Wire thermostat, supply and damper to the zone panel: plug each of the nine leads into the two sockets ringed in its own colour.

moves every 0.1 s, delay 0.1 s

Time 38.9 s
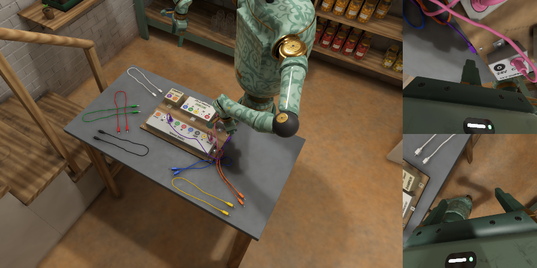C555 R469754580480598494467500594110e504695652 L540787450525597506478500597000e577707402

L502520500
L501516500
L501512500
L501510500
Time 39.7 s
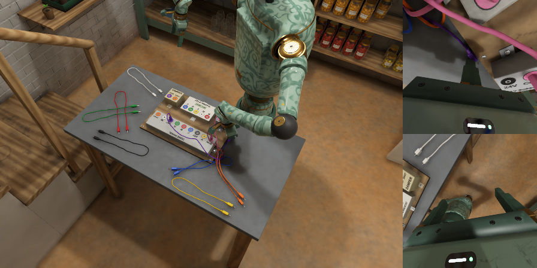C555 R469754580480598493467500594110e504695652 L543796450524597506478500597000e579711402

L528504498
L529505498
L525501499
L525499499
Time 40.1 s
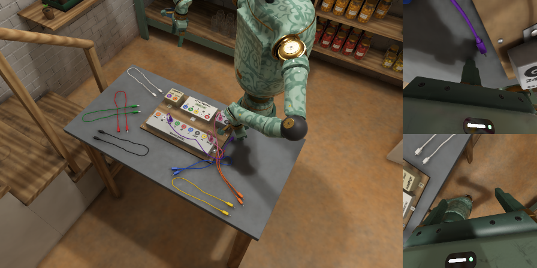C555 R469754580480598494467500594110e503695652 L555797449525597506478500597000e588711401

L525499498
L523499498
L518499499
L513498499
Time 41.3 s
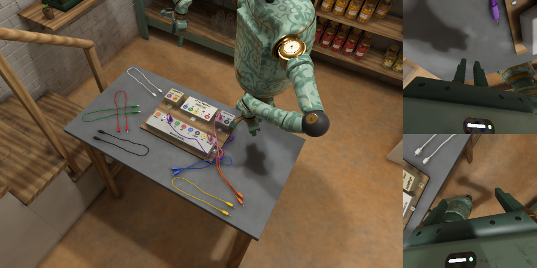C555 R469754580480598494467500594110e504695652 L564782448524597506478500597024e602703400

hold
hold
hold
L498489500
L496475499
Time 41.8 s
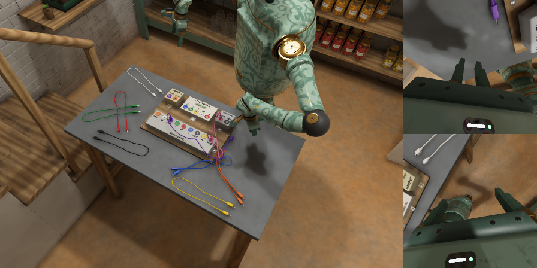C555 R469754580480598494467500594110e504695652 L564780448525597506478500597024e602702400

L497471499
L499483500500500499500
hold
hold
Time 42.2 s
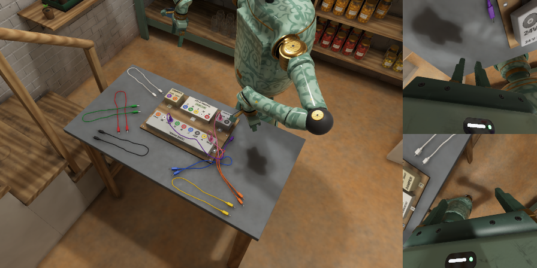C555 R470754580480598494467500594110e504695652 L563772448525597506478500597024e604700400

hold
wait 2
L499499499501498499500
L496499498501494498500
L493498497501489497500
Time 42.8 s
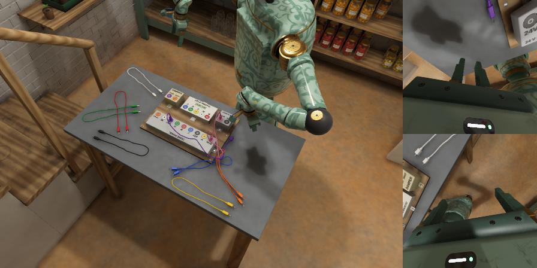C555 R469754580480598494467500594110e504695652 L563772447526596507476500597024e603700400

L490497496501485496500e497503500
L487496496502481494500e496507500
L485495497504479493500e494509501
L482493498506476493500e496509501
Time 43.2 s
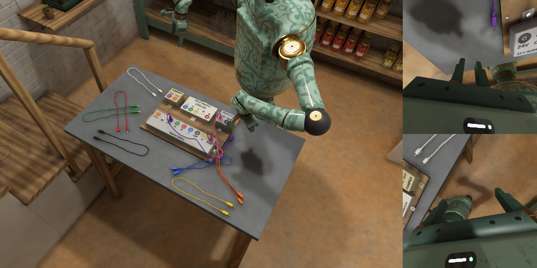C555 R469754580480598494467500594110e504695652 L558771446531594516453500588024e601702400

L481490499507474492500e498511501
L480488499508474492500e499511501
L480486499510474492500e500512502
L481485498511475492500e502511502
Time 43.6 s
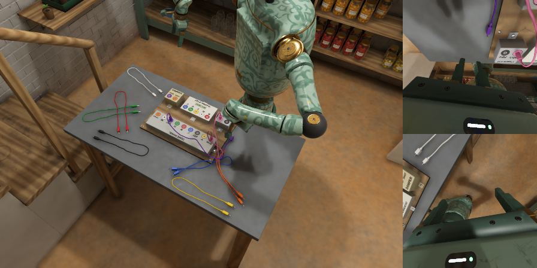C555 R469754580480598494467500594110e504695652 L549766445531587538424498565024e600707400

L482484497511477493500e504511502
L484484496510480494500e504509502
L487486495509483495500e503508502
L491489496508487496500e503507502
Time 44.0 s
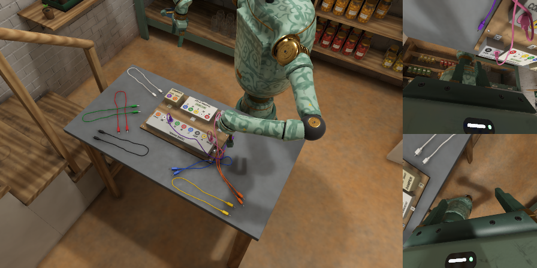C555 R469754580480598494467500594110e504695652 L543760444524577558408499539024e601710401

L494493497506492497500e502507502
L497496498503496499500
hold
hold
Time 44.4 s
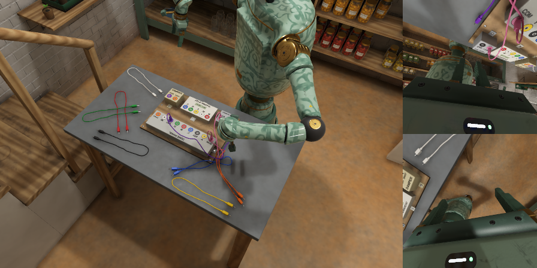C555 R469754580480598494467500594110e504695652 L540757442519571568404500527024e602712402

hold
hold
L501510501500500500505
L501522501
L500535500
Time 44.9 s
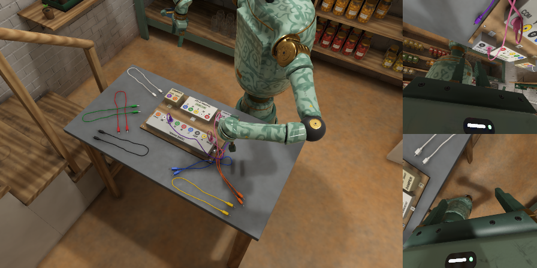C555 R469754580480598494467500594110e504695652 L540758442518571568404500526028e602713402

L500543500499500500500
L500548500
L501547500
L501536500
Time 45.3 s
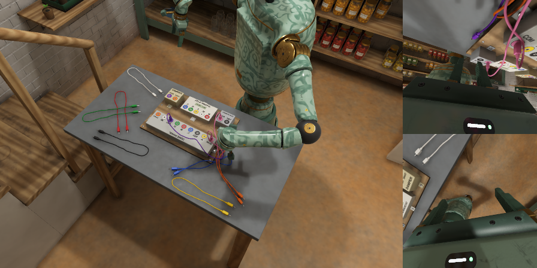C555 R469754580480598494467500594110e504695652 L540778442519571568404500526029e600724405

L500523500
L500511500
L500504500
hold
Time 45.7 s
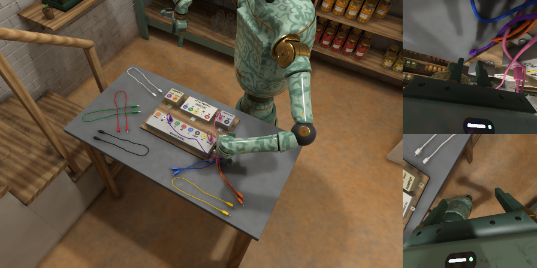C555 R469754580480598494467500594110e504695652 L540787442519571568404500526029e599727407

hold
L503501508500500501500
L504503515501500503500
L504510517501501505500e510509505
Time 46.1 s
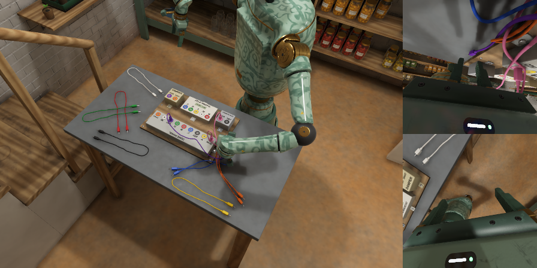C555 R469754580480598494467500594110e504695652 L541788444518571568404499526029e601727407

L503516515502501507500
L502518510502500507500
L501515505501500505500
L500510502501500503500
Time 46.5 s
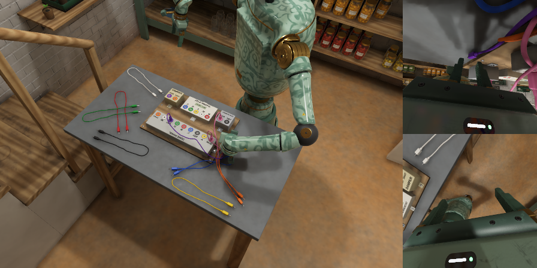C555 R469754580480598494467500594110e504695652 L541794450512571569404490527029e604732410

L501506501
L504503499499500497500
L508503498497500493500
L512502496496500491500
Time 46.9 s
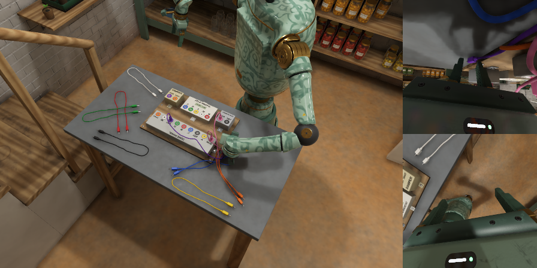C555 R470754580480598493467500594110e504695652 L542795450511571570404488527030e604732410

L514503496497500491500
L510504497498500494500
L503504499
L500505501
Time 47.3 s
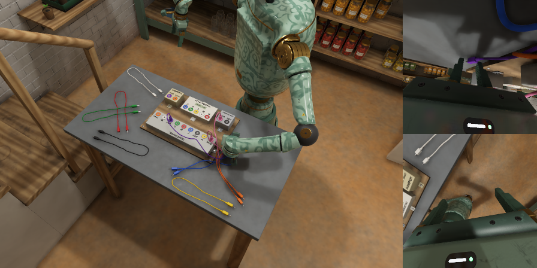C555 R470754580480598494467499594110e504695652 L546797449518572567404500527029e603731409

L500506501500500499471
hold
L502504499
hold
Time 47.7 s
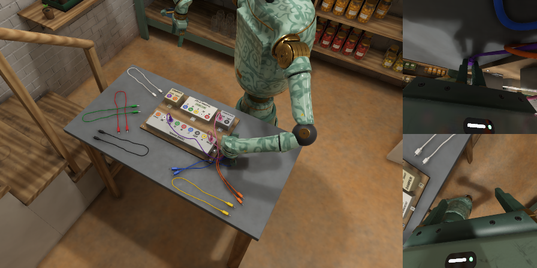C555 R469754580480598493467500594110e504695652 L545798449519571568404500526011e602732410

hold
hold
L502503499499500500513
L502500498
L498490493499500500500
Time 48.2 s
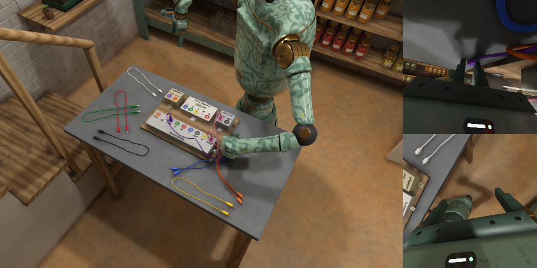C555 R470754580480598494467500594110e503695652 L546798449519571568404500526024e603732410

L496479487
L495475483
L496479483
L497488489
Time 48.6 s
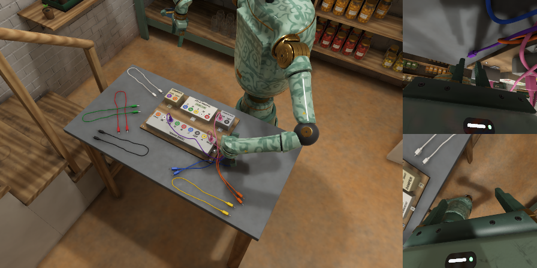C555 R469754580480598494467500594110e504695652 L544789442519572567404500527024e602726407

L499495496
hold
hold
hold
hold
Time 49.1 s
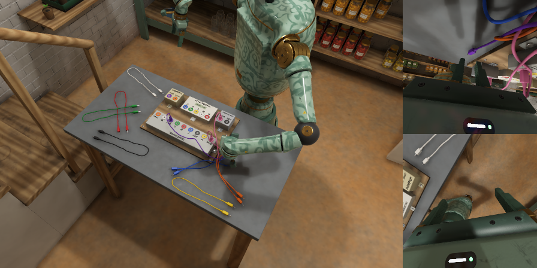C555 R469754580480598494467500594110e504695652 L543788441519572567404500527024e602725406

L500501501
hold
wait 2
L502503507501501500505
L503507513
